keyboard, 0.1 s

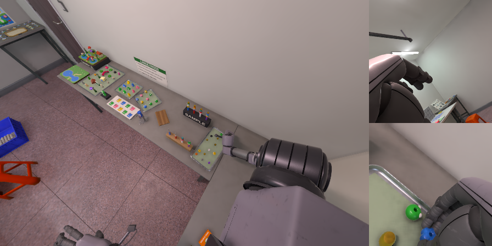R 335 964 409, 0 100 0, 55 0 83, 15, tips 15 32 124, 22 62 126, 5 63 125, -11 40 60, -27 38 55. L -378 599 -125, -77 61 19, 58 79 -19, 96, tips 15 12 123, 26 -105 124, 5 -106 125, -16 -106 122, -40 -102 103. Base. Camera 983, 0 87 50, 100 0 0

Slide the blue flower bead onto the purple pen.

R> r1 x15
